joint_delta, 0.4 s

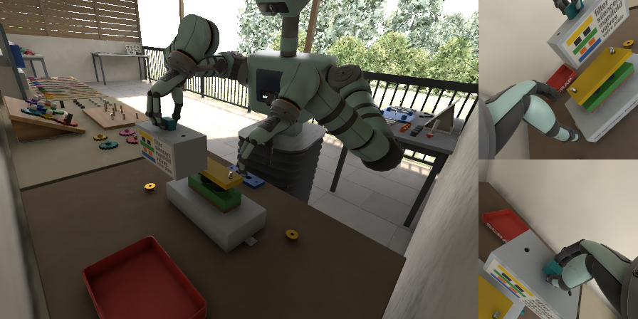R joints 100 27 -56 71 88 -115 106, 640 -5 1023, -1 0 -100, 99 -17 -1, 13, tips 13 26 104, 20 52 105, 6 52 105. L joints 56 45 -20 112 86 -117 75, 557 185 951, 0 -2 -100, -98 21 -1, 68, tips 13 1 104, 20 -80 105, 6 -80 105. Torso joints 187. Base. Camera 953 400 1185, -75 -49 -44, -58 81 7

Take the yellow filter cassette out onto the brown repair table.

R431545510455409628356487t501514495i499493498m499493497 L622407402428479443617501t500500500i500500500m500500500 B500500500
